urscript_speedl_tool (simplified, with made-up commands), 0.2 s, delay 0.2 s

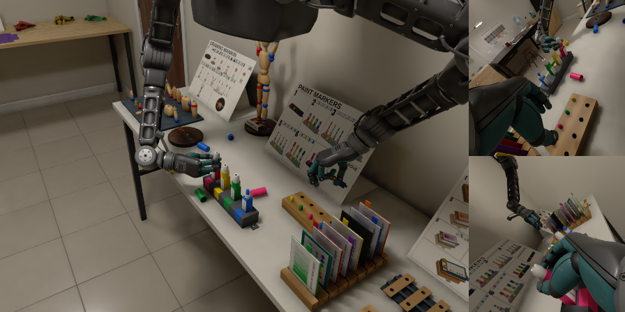R -58 668 1006, 82 19 54, 56 -4 -83, 19, tips 16 29 124, 23 61 125, 7 63 125, -10 42 56. L 270 623 832, 0 100 -1, 100 0 -5, 40, tips 15 -19 124, 24 -74 126, 7 -74 125, -10 -40 66. Base. Camera 1585, 1 54 84, 100 -1 0

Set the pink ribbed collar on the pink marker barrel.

right: speedl(in_tool([-0.004, -0.001, -0.008, 0.03, 0.29, 0.00]), a=5)
right: rq_move(245)
right: set_thumb([0.000, 0.000, 0.000])
right: set_index([0.000, 0.000, 0.000])
right: set_middle([0.000, 0.000, 0.000])
right: set_ring([0.000, 0.000, 0.000])
left: speedl(in_tool([0.000, 0.000, 0.000, 0.00, 0.00, 0.00]), a=5)
left: rq_move(147)
left: set_thumb([0.000, 0.000, 0.000])
left: set_index([0.000, 0.000, 0.000])
left: set_middle([0.000, 0.000, 0.000])
left: set_ring([0.000, 0.000, 0.000])
set_base([0.000, 0.000, 0.00])
